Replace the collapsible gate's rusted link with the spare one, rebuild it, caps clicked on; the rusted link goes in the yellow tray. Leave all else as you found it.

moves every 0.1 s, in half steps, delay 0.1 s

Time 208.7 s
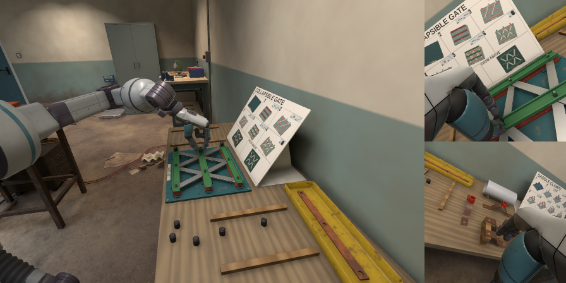C526 R451563262499600500599501484119t521486652i530630654m506630655e372537167 L485591423507600501402507483002t523458653i525427655m508444578e368552494

L502510502
L500508500
L500506500
L500506500
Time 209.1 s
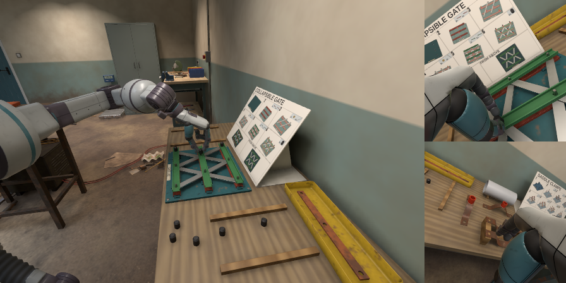C526 R451563262499600500599501484119t521486652i530630654m506630655e372537167 L485592423507600501402507483002t523458653i525427655m508444578e368552494

L500506500
L500506500
L500504500
hold
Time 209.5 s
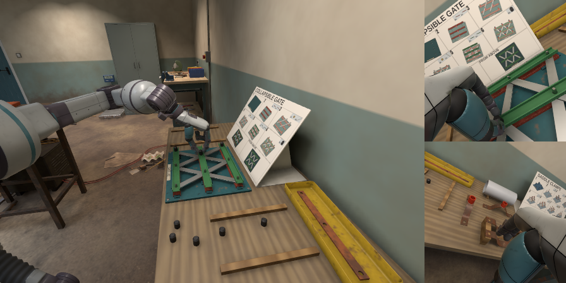C526 R451563262499600500599501484119t521486652i530630654m506630655e372537167 L485594423507600501402507483002t523458653i525427655m508444578e368552494

L500500500
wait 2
L500508500t502482494i502516495m500500501
L500514500t502479493i503519494
L500514500i503519493
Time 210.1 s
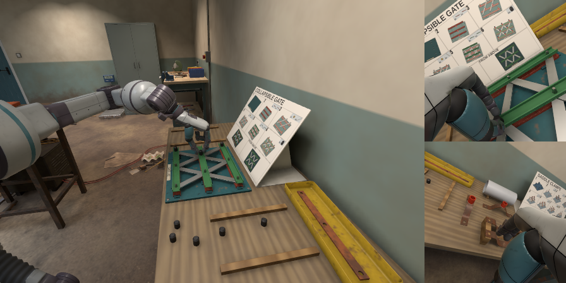C526 R451563262499600500599500484119t521486652i530630654m506630655e372537167 L485595423507600501402507483001t523457653i524427655m508444579e368552494

L500516500i503520492
L500518500i503521492
L500518500
L500518502
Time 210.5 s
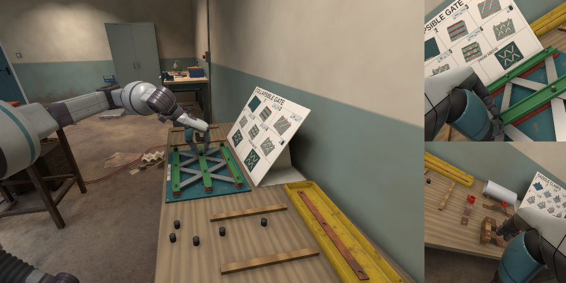C526 R451563262500600500599500484119t521486652i530630654m506630655e372537167 L485595423508600501402508483001t522457653i525427655m508444579e367552494

hold
hold
L500514500t502490497i501510497
L500508500t501500500i500501500
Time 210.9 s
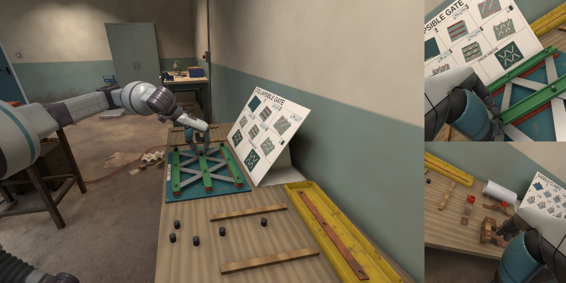C526 R451563262500600500599500484119t521486652i530630654m506630655e372537167 L485595423508600501402508483001t522457653i525427655m508444579e367552494

L500504500t500501500i500499500
L500498502t500501500
L500484500
L503472496t500501500i500499500
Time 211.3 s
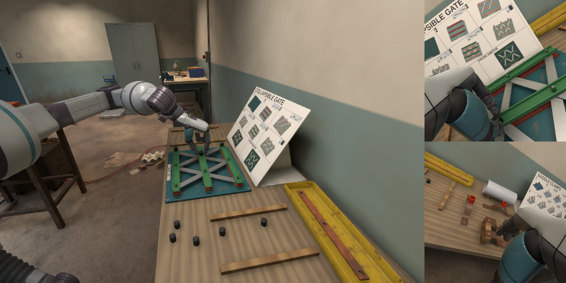C526 R451563262499600500599501484119t521486652i530630654m506630655e372537167 L485594423507600501402507483004t522459653i525425655m508444579e368552494

L513472476t500505500i499495500m500500501
L528478452t500506500i499493500m500501506
Re502500500 L544488424t500506500i499495500m500502509e581462471
L554496404i499497500m500501508e601456458
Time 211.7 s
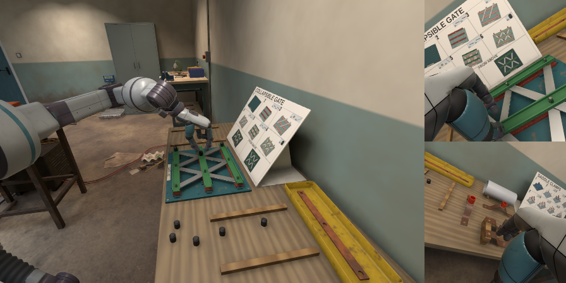C526 R451563262500600500599500484119t521486652i530630654m506630655e372537167 L489589416507600501402507483011t522463653i524420655m509445583e379546490

L559500395m500498505e610458447
L559498393m500500503
L557500394m500500503
L559498393m500500502
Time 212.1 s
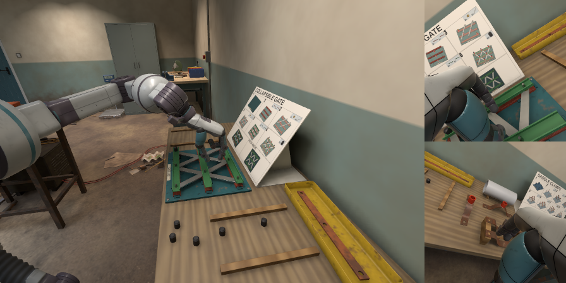C526 R451563262499600500599501484119t521486652i530630654m506630655e372537167 L502589393506600501402506483014t522466653i523418655m509445590e402536477

L559500393m500500502e595470423
L559500395e590480420
L561500395498500498500
L559500393m500500501
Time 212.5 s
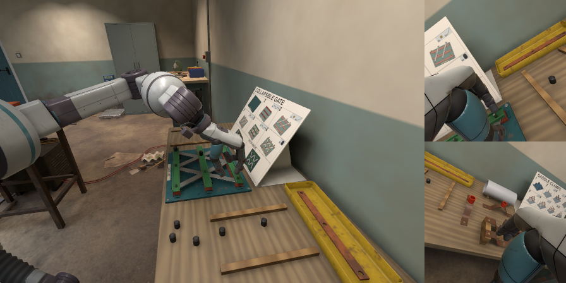C526 R451563262499600500599501484119t521486652i530630654m506630655e372536167 L515589370506600501402506483014t522466653i523418655m509445592e423530459

L559500393
L557504398e568490404
L551520409e559506414
L543536426e547516429
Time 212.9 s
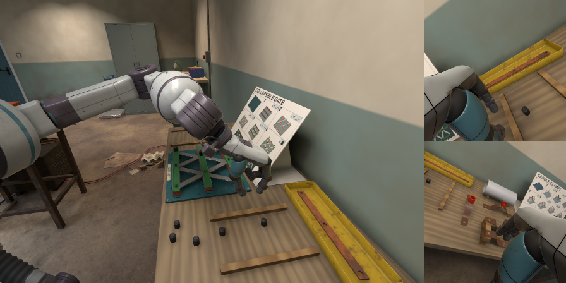C526 R451564262499600500599501484119t521486652i530630654m506630655e372537167 L528591345506600501402506483014t522466653i523418655m509445593e438528439

L527538456
L510534485
L502518500
L500506502
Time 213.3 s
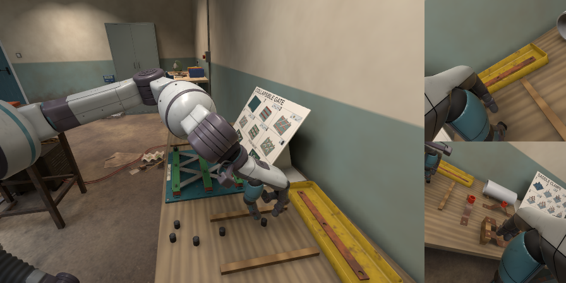C526 R451563262499600500599501484119t521486652i530630654m506630655e372537167 L532597339507600501402507483014t522466653i523418655m509445593e442531432

hold
hold
L499506506
L497512510
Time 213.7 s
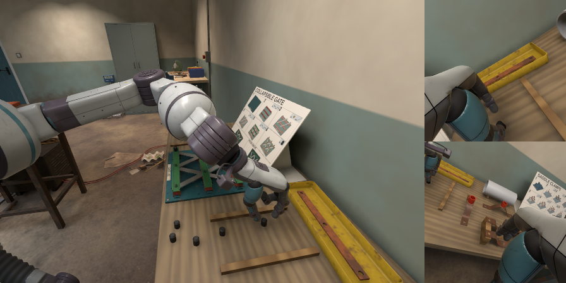C526 R451563262499600500599501484119t521486652i530630654m506630655e372537167 L532597339507600501402507483014t522466653i523418655m509445593e442531433

L497522506502500502500
L498526502
L500520500500500500500
L500510500
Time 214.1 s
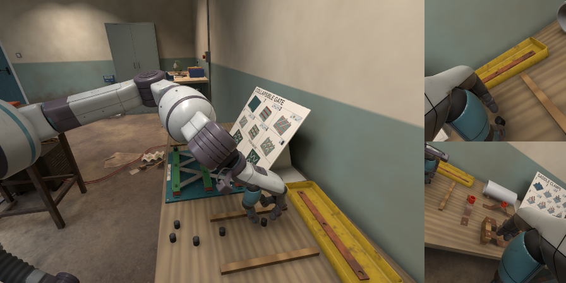C526 R451563262499600500599501484119t521486652i530630654m506630655e372537167 L532602340506600502402507483014t522466653i523418655m509445593e442532433

hold
L500500500
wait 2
L500498498t500498501i500504500
Lt500496501i500506500
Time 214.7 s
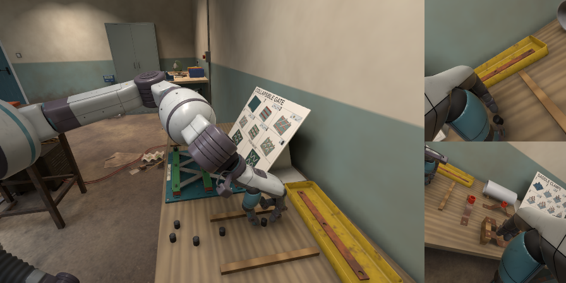C526 R451563262499600500599501484119t521486652i530630654m506630655e372537167 L532603340507600501402507483014t522466653i523418655m509445593e442532433

Lt500496500i501506500
Lt500494500i501506500
L500502500t500494500i501506500
Li500506500
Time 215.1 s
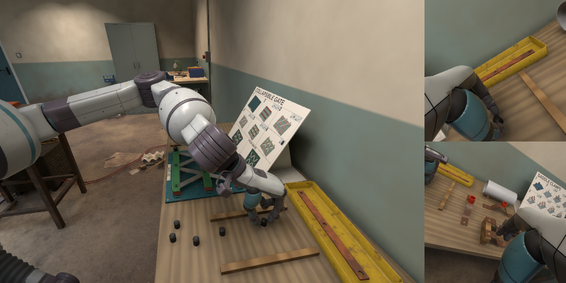C526 R451563262499600500599501484119t521486652i530630654m506630655e372537167 L532602340507600501402507483005t522460654i524425655m509445593e442532433

Lt500498499i500503499
Lt500494497i501507497m500500498
Lt501489496i502511496m500501496
L500498500t501487496i502512496
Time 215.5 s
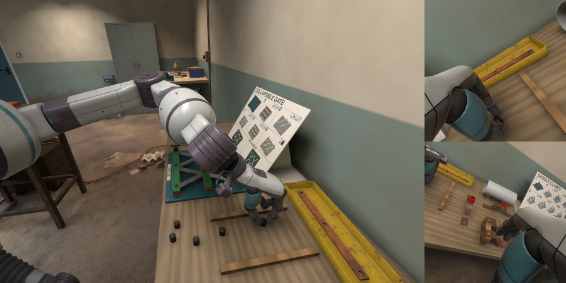C526 R451563262499600500599501484119t521486652i530630654m506630655e372537167 L532603340507600501402507483003t521459653i524428655m509445592e442532433

L500484500t501488497m500500496
L499468504m500500496
L495450521m500500496e485486522
L490440544m500500496e473486542
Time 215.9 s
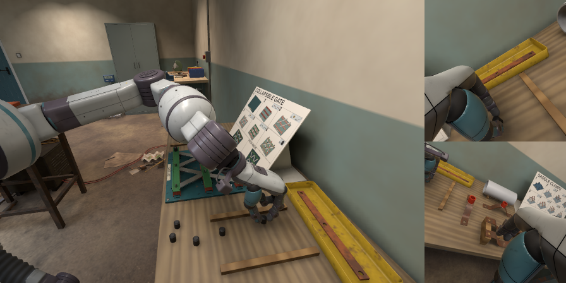C526 R451563262499600500599501484119t521486652i530630654m506630655e372537167 L531598341507600501402507483001t521459653i524428655m509446587e440530435

L480452579e458492566
L474472606m500500496
L471492619
L471498621t502489497m500500496
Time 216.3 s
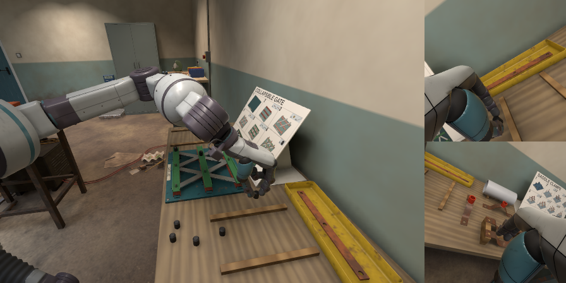C526 R451563262499600500599501484119t521486652i530630654m506630655e372536167 L526589362507600501402507483001t521458653i524428655m509446582e429529452

L469500621e425524588
L469500619m500499498
L469500619
L471498619
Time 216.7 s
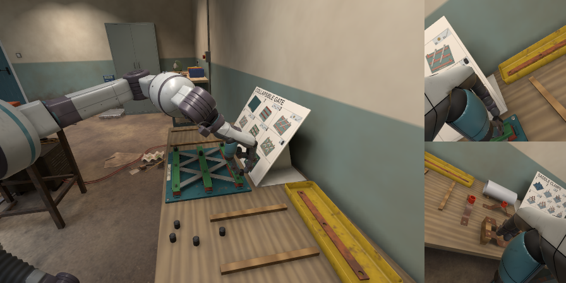C526 R451563262500600500599500484119t521486652i530630654m506630655e372537167 L520589385507600501402507483002t521459653i524428655m509445579e412534470

L472502611
L476504598e434532549
L483506573
L490508546
